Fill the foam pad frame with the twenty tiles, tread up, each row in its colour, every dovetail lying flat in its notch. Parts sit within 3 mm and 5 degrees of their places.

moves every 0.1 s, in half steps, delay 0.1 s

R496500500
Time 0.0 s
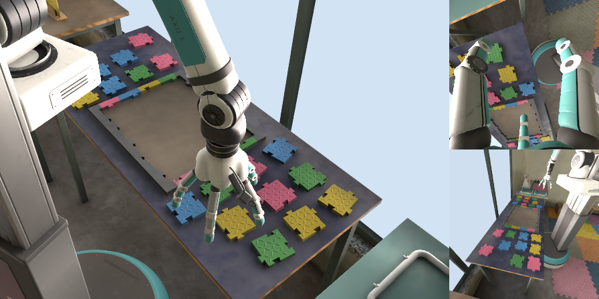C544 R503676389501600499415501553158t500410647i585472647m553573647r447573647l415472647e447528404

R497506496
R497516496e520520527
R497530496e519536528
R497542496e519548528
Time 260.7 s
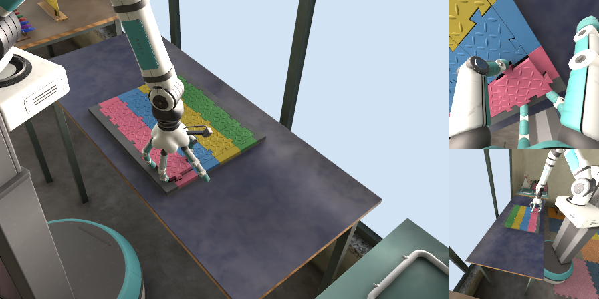C544 R470726462501600502422502438091t500446646i610464632m531543646r469544647l392465634e428568457

Ri499500501l497499498
Ri498501502m499498500l498500498
Ri497501503m499499500l499500499
Ri498501501m500499500l501500500
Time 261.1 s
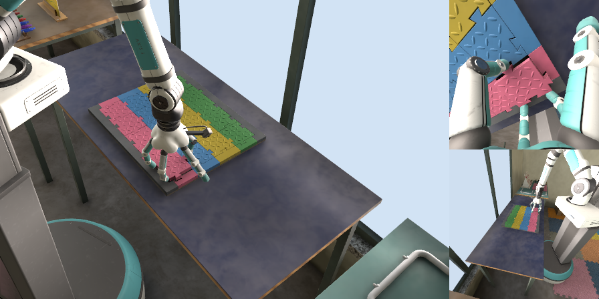C544 R470726462501600502422502438091t500447646i609465633m531543646r469544647l391465633e428568457

Rl502500501
Rt500501500i502499498l501500501
Rr500499500l499500500
R497502496503500499500m500500501l499500499
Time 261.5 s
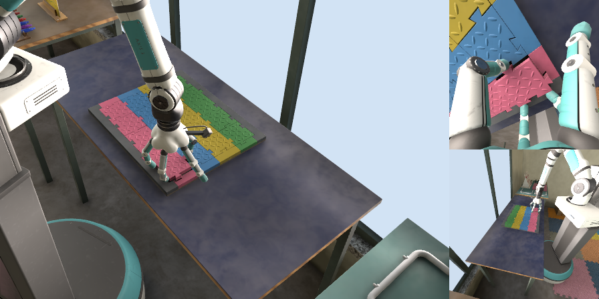C544 R470726462501600502422502438091t500446647i606466636m531543646r469544647l392465633e428568457

R497504496504500500500i504499496l499500499
R497506496l498500498
R497506496i503499497
R496506498
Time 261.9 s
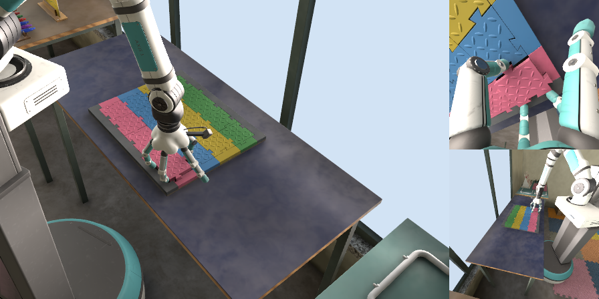C544 R470727462501600504422503438091t500446647i607465634m532543647r469544647l393465635e428568457

Rl496498496
Rt500501500
Ri504499496
R497504496
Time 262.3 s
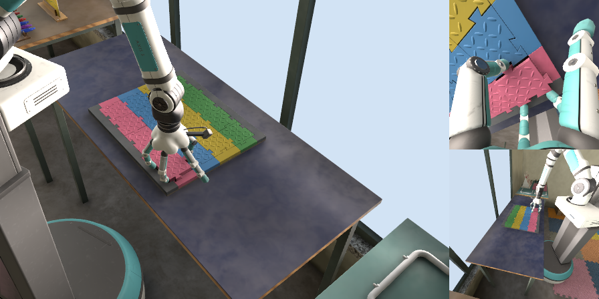C544 R470727462501600503422503438091t500446647i607465634m532543647r469544647l392465634e428569457

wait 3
R496506498
hold
Ri504499497l497499497
R497508496t500501500i501500499r500499500l499500499
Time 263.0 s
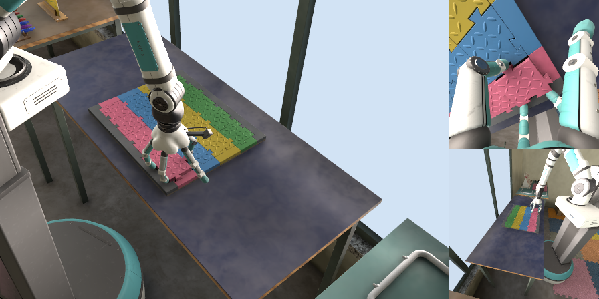C544 R470727462500600503422502438091t500446647i607465634m532543647r468544647l392465634e429569457

Rt500499500i499500500m500501500r500501500l499500500
Ri499500501r499501500
Rt500499500m501501500
Rt500498500m502502501r499501500l500499500
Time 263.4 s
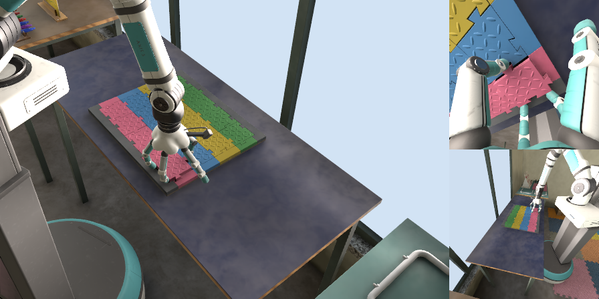C544 R470727462500600503422502438092t500445647i607465634m531544646r468544647l393465634e429569457

R495502497t500496500m503504501r498503500l502500502
R496486498t500494500i501500499m506507501r496505500l499500499
R497466496i503499497m506508500l497499497
R500440491503502499500i504499496m503504500l495499496
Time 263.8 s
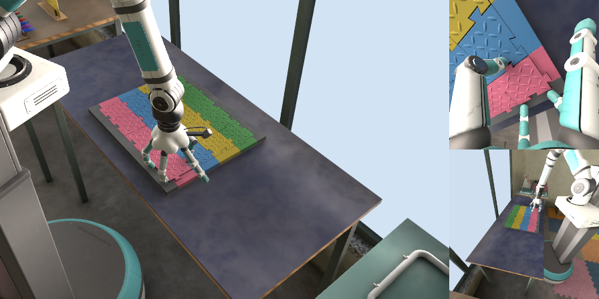C544 R470726462500600503422502438100t500441647i608465634m534547647r466547647l393465634e428568457

R505422482503504499500i504499497m500500499l496499496
R519424462502508501500m499499500
R536438440499512502500i504499496
R554466414497516501500i503499497l499500499
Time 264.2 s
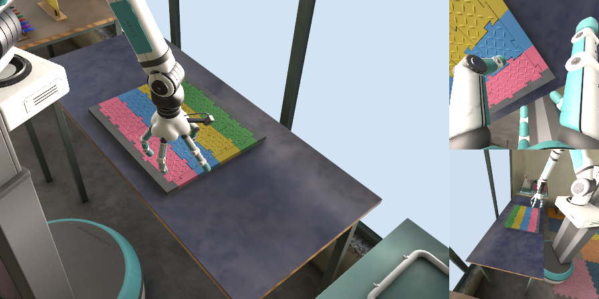C544 R472711459501600504420503440106t500439647i610465632m536550647r464549647l389464630e417559456

R566488397497520501500l499500499
R568502394496522503500
R563504402496520503500
R549504424497516501500
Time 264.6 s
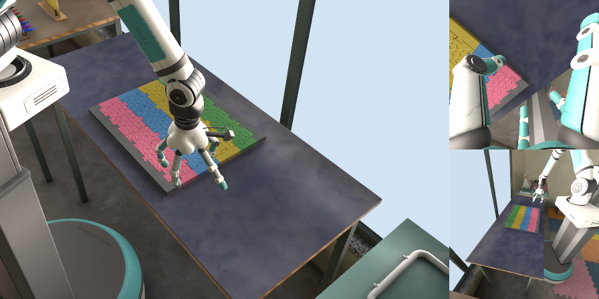C544 R485706439500600502412501452106t500439647i612464629m536550647r464549647l388464629e420563447

R532502447498512499500
R516502470498506499500
R505502487
hold
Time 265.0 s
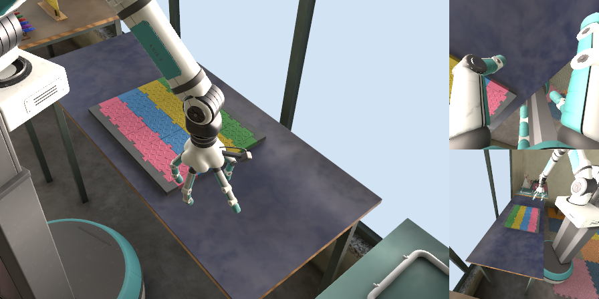C544 R493706427500600501408500461106t500439647i613464629m536550647r464549647l388464629e424568442

hold
hold
hold
hold
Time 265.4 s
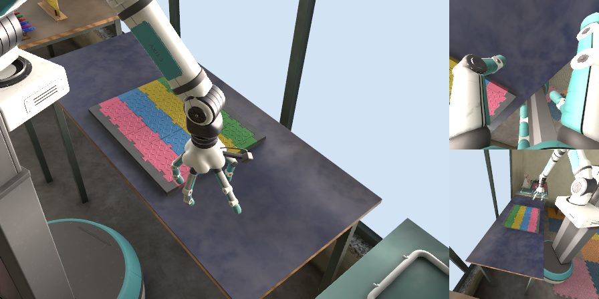C544 R494707427500600500408500460106t500439647i613464629m536550647r464549647l388464629e425568442

hold
hold
hold
hold
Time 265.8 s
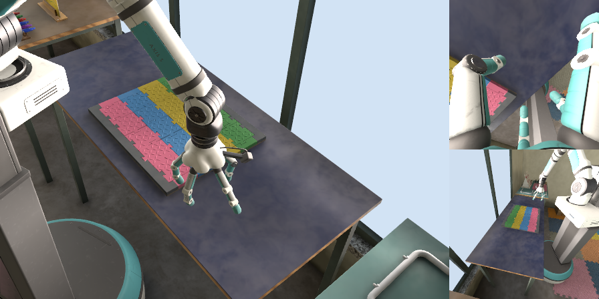C544 R494707427500600500408500460106t500439647i613464629m536550647r464549647l388464629e425568442

done
